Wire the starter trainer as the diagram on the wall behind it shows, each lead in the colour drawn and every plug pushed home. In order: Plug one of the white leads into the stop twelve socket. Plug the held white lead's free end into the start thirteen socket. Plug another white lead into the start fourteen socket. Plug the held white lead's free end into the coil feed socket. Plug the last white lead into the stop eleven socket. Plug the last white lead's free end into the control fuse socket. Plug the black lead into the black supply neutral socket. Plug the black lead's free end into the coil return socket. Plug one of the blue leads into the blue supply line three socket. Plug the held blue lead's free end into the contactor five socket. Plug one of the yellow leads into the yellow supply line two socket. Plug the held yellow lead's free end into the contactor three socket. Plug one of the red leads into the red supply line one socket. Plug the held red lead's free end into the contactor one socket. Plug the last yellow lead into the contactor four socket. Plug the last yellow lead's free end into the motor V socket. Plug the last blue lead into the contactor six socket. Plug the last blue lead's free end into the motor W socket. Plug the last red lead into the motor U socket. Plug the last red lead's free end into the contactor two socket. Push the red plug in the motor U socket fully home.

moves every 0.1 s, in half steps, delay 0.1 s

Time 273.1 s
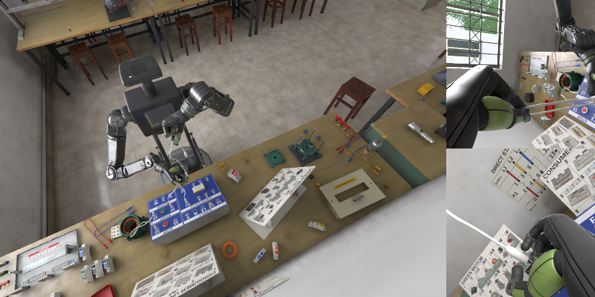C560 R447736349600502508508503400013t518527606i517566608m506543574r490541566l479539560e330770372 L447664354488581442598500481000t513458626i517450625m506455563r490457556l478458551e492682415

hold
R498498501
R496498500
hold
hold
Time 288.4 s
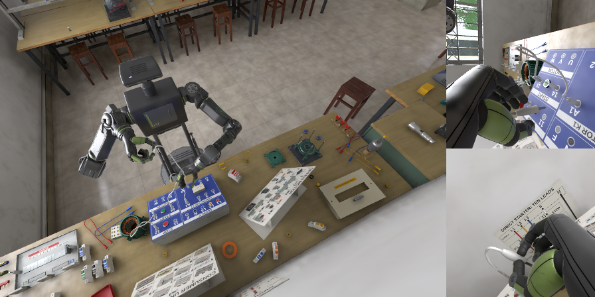C560 R434656334596524483483500401000t518535606i520554608m506545563r490543556l478542551e345700347 L445743338486576437598502481025t515473625i521434625m504433625r488432622l472430609e503738422

Li500505500m500505500r500506500l501506500
Lt500495500i500505500m500505500r500506500l501506500
Lt500495500i500505500m500505500r500506500l500506500
Lt500495500i500505500m500505500r500506500l500506500
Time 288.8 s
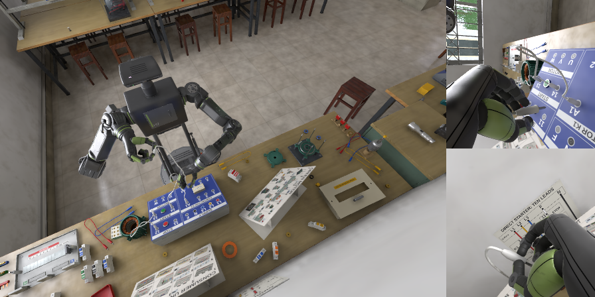C560 R434656334596524483483500401000t519535606i520554608m506545563r490543556l478542551e345700347 L445743338486576437598502481011t515466625i521440626m504440625r488440622l473438610e503738422

Lt500495500i500506500m500505500r500506500l500506500
Lt500500499i500501500m500505500r500506500l500506500
Lt500497499i500503499m500501499r500505500l500505500
Lt501488496i499506497m500502498
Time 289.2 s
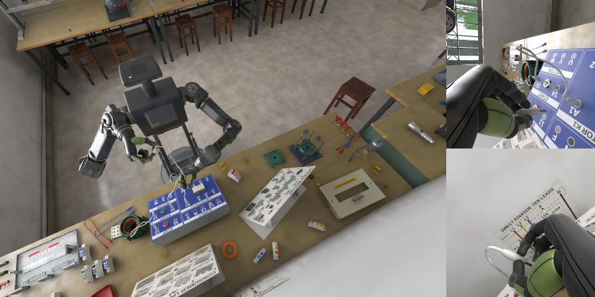C560 R434656334596524483483500401000t519535606i520554608m506545563r490543556l478542551e345700347 L445743338486576437598502481007t515465625i521443626m504444626r488447622l472445610e503738422

Lt502479493i499510496m500503498
Lt503476490i499512495m501505497
Lt503478491i499513495m501506497
Lt503483494i499512496
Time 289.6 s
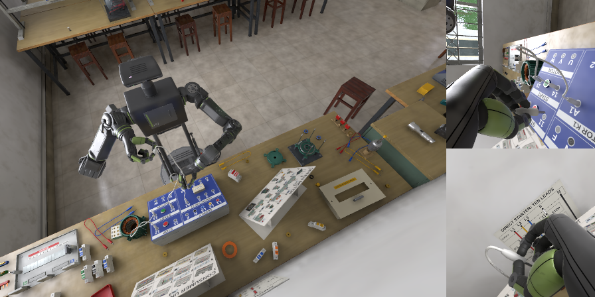C560 R434656334596524483483500401000t519535606i520554609m506545563r490543556l478542551e345700347 L445743338486576437598502481003t514461624i521443626m504444625r488450622l472448610e503738422

Lt503488496i499511496m500505498
hold
Lt504487495
Lt504486495
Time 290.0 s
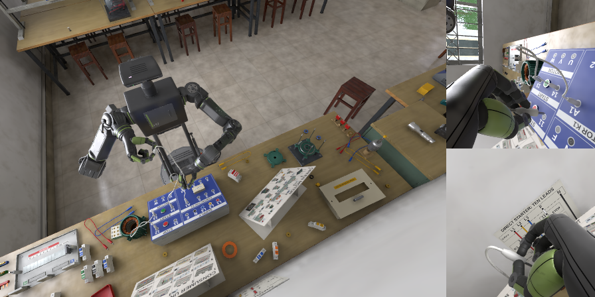C560 R434656334596524483483500401000t519535606i520554609m506545563r490543556l478542551e345700347 L445743338486576437598502481003t514462624i521443626m504444625r488450622l472448610e503738422

R494504502501498502500
R467534498506488511500
R439566491513478518500 L496498500
R423584489514474520500 L480496486497500499500
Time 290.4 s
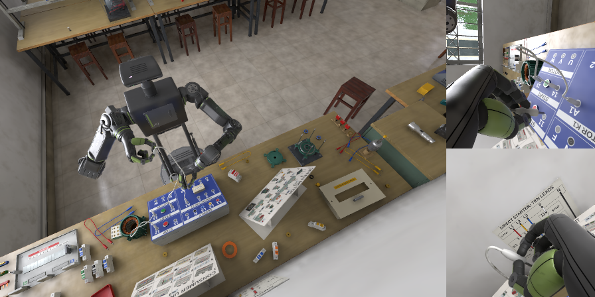C560 R430661334595530490488502401000t519535606i520554609m506545563r490543556l478542551e337705347 L446743339486576437598502481003t514462624i521443626m504444625r488450622l472448610e503738421

R421588489514472520500 L462496472495500498500
R424590490513470517500 L455496466495498498500e473488468
R428590491511470513500 L457498465495498498500
R431590492509472512500e411562542 L459500466493500498500
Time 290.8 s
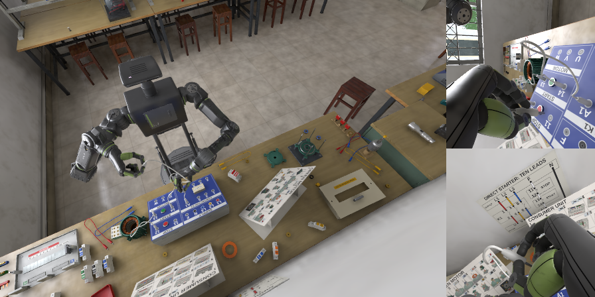C560 R413682332590542513508512401000t519535606i520554609m506545563r490543556l478542551e318720352 L438743332488574434598500481003t514462624i521443626m504444625r488450622l472448610e498736415

R433592491507474508500e413554552 L461504465493500498500
R435594492506476504500 L463510465493500498500
R437596492503478501500 L465512464491500499500
R440598493500480500500 L469520465491498499500
